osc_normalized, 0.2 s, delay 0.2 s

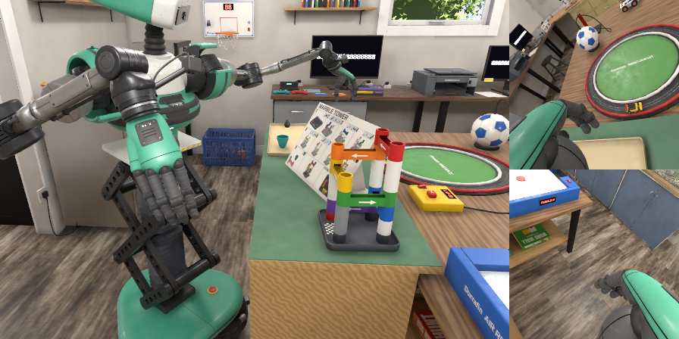R 560 -349 1074, -8 34 -94, 85 -47 -24, 96, tips 15 -12 123, 21 106 124, 4 106 125, -13 107 122, -28 104 102. L 335 726 1038, 0 -1 -100, -45 -89 1, 63, tips 15 -7 124, 24 -85 126, 7 -86 125, -10 -40 66, -22 -39 60. Base. Camera 998 -689 1338, -59 71 -38, 77 63 0

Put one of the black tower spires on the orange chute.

[0.000, 0.000, 0.000, 0.000, 0.000, 0.000, -1.00, 0.000, 0.000, 0.000, 0.000, 0.000, 0.000, 0.000, 0.000, 0.000, 0.000, 0.000, 0.000, 0.000, 0.000, 0.000, -0.161, 0.212, -0.214, 0.002, 0.004, 0.052, -0.32, 0.000, 0.000, 0.000, 0.000, 0.000, 0.000, 0.000, 0.000, 0.000, 0.000, 0.000, 0.000, 0.000, 0.000, 0.000, 0.000, 0.000, 0.000]
